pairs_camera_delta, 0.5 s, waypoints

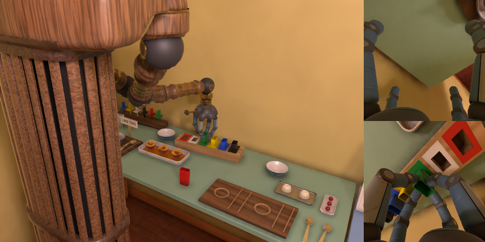R 127 70 1691, -1 90 43, 43 -38 82, 40, tips 0 -30 178, 19 0 178, 0 30 178, -20 0 178. L -560 -63 1848, -1 90 43, 86 23 -46, 195, tips 0 110 179, 110 0 179, 0 -110 179, -110 0 179. Base. Camera 898, 1 -90 -43

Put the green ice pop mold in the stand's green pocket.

R: position x=+0 y=+11 z=+5 rotation rx=+0.1 ry=+0.4 rz=+0.3 grip=-14 thumb thumb_x=+0 thumb_y=+11 thumb_z=-5 index index_x=-16 index_y=+0 index_z=-9 middle middle_x=+0 middle_y=-17 middle_z=-8 ring ring_x=+17 ring_y=+0 ring_z=-9 | L: position x=+0 y=+0 z=+0 | base forward=+0 left=+0 turn_left=+0.0
